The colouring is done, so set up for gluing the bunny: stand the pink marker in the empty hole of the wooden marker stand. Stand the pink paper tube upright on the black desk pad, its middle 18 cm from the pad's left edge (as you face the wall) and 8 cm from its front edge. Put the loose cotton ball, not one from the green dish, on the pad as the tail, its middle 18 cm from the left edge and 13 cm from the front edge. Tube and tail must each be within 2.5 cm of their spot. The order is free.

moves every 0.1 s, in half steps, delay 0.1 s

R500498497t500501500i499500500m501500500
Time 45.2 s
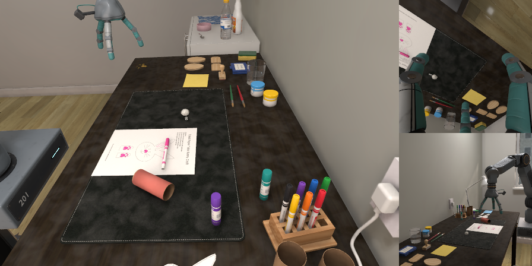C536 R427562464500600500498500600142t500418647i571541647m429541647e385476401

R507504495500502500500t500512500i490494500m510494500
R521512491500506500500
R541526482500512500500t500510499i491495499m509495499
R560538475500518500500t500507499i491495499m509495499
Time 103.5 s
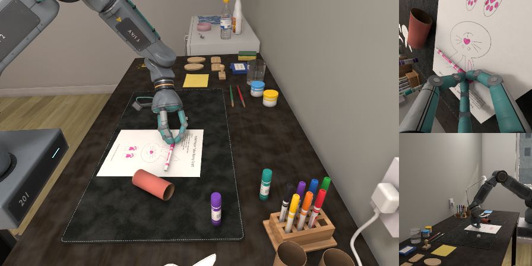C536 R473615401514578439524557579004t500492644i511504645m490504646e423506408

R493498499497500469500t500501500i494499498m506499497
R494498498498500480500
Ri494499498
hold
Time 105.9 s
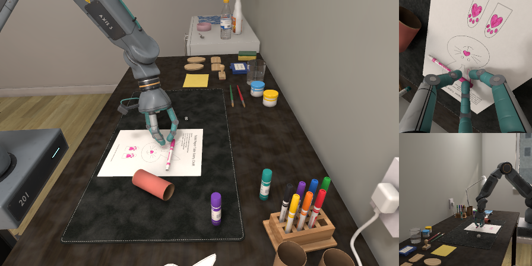C536 R467612399515594469511529595016t500484647i514508647m486508647e416490395

R494520495
R497520497503498503500
R498514499
hold
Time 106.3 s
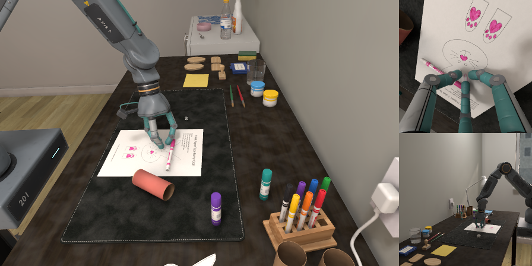C536 R465615399513596474508525596015t500484647i513507645m486508647e417491393

hold
Ri502502503
Ri503503503
Rt500494500i509507503m495504500
R505504494500500503500t500483500i522514503m485509500
R506504492499500504500i525516503m482510500
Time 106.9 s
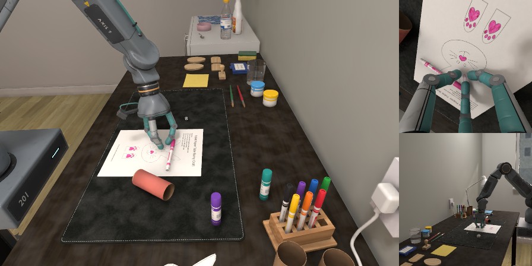C536 R465615399513596474507525596019t500480647i512506644m484509646e418491393

R506504492500500506500i526517503m483510500
R504504495500500506500i525516503m488507499
R504504495499502504500i524516503
R504504495499502504500i523516504m502499500
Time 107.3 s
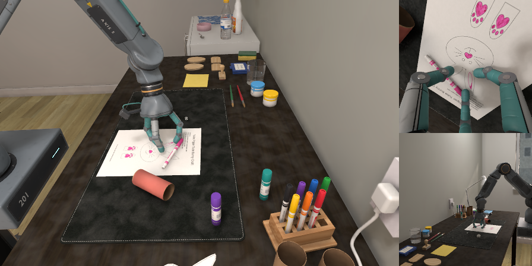C536 R467615398510596475506525597051t500467647i524513643m466520646e419491392

R505504494499500504500i522515504m506497501
R505506494499500504500i520514505
R505506494i518514505m504498501
R505506494i517513505
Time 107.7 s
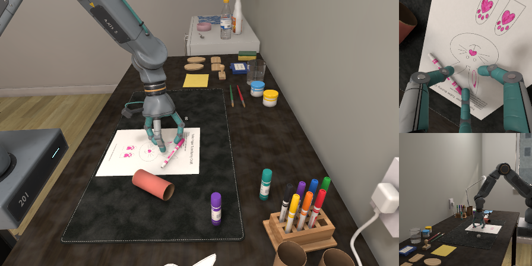C536 R468614397507597475506525597053t500467647i531517644m470517647e420492391

R505508494499500502500m501499500
R505510494i514512505
R502510494497500500500i512511505
hold
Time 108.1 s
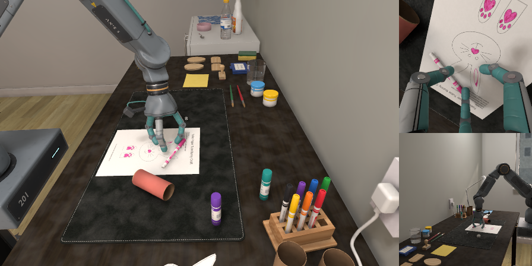C536 R469614397505597475505524597054t500467647i534519646m471517647e421492390

Ri509510504
Ri509509504
Ri508509503
Ri507508503
R501512496494502498500t500509500i494499501m507496500
R501506496493504499500t500512500i488494500m511494500
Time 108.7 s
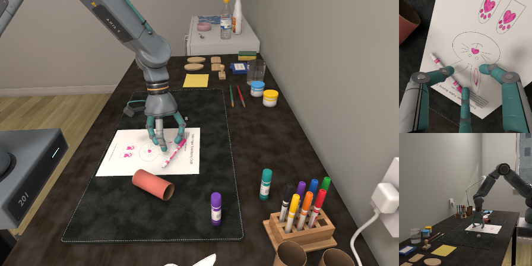C536 R469613397504597476505524597053t500467647i533519648m472516647e421492390

R503498497489508501500t500512500i487493499m511494500
R507492498484512500500t500505500i486493499m505497500
R510486503482516503500t500505500i493496499m505497500
R518486507479518506500i494496499
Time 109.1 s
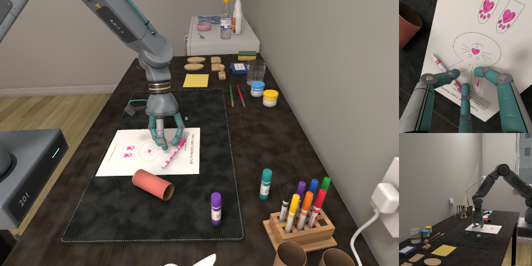C536 R469613396502596471509529595029t500480647i522513647m482511647e422494392

R525492511478522508500t500502499i497498499m503498499
R529498512477522509500t500508497i489493495m510494495
R529498512477522509500t500501499i499499499m502499499
R531498510478522508500t500505498i494497497m507496497
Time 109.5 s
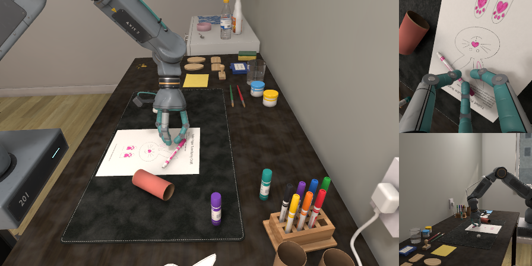C536 R473612398494591459519542589016t500484646i515509646m487508646e426501396

R529498509478522508500t500497501i503502502m496502502
R528500510478522508500t500497502
R524500509481520507500
R520500507485516506500
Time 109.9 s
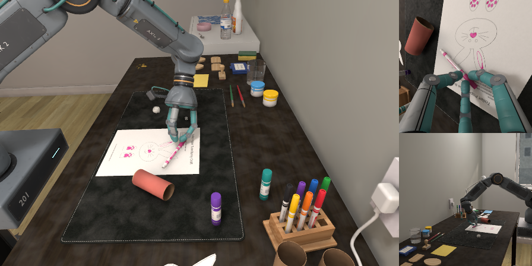C536 R478611399483584449528554579014t500484646i514508645m488507645e433512401

R513498503489512504500
R507498501493506502500
hold
hold
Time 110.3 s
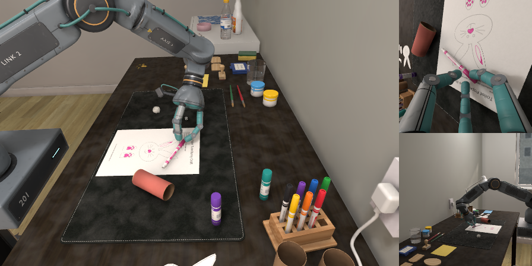C536 R481611401476579444532561572018t500483647i515509646m486508646e436521403

hold
hold
R500502500503500500500
R502506501
R500510500
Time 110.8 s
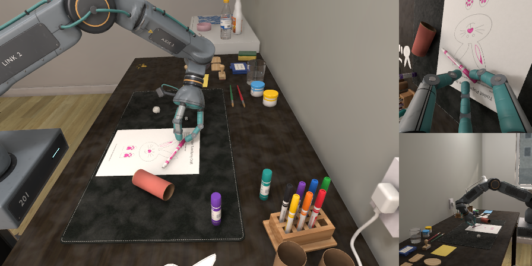C536 R481611401476579444532561573018t500483647i515509646m486508646e436521403

R500512500503500500500
R498510499
R498510499
hold
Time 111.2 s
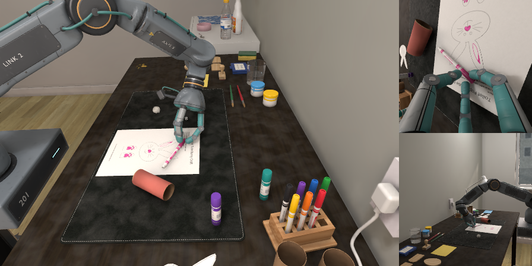C536 R481614401476580445532560573018t500483647i515509646m486508646e437523403

hold
Ri500500501
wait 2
Rt500506500i496498501m504498501
Ri496498500
Rt500502500i499500500m501500500
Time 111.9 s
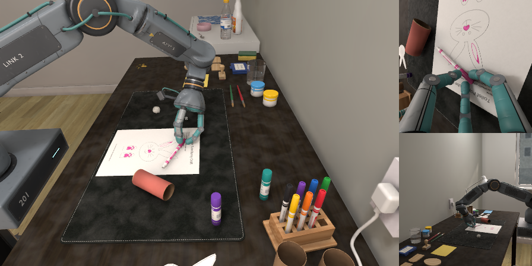C536 R481614401476580445532560573016t500484647i514507647m486508646e437523403

Rt500504498i494497497m506497497
Rt500501499i497500499m503500499
hold
Rt500499501i497500500m503500500
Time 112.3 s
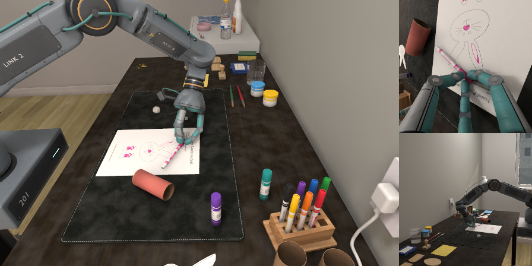C536 R481615401476580445532560573009t500489646i512506647m488506647e437523403

hold
Ri496500499m504500499
hold
Ri495500499
Rm505500499
R498494499503500500500i495500498m505500498
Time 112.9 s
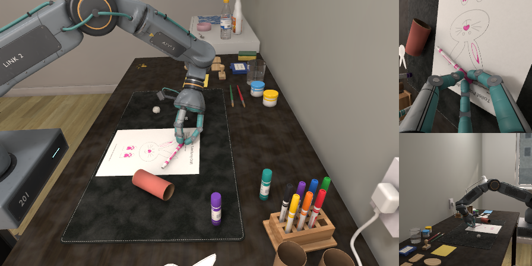C536 R481614401476580445532560573010t500488647i512506648m488506647e437523403

R498488496508500496500i495500498
R497480495515500494500m506500498
R495470491522500490500m506499498
R493462489530500486500i494500498
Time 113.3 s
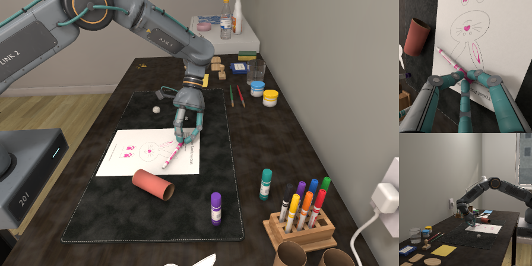C536 R481612401478585451534553578009t500488647i511506647m488506648e435517400

R493456484534502484500i494500497m506499497
R493452481538502482500m507499497
R490452478538500482500i494500497
R489454475541500482500
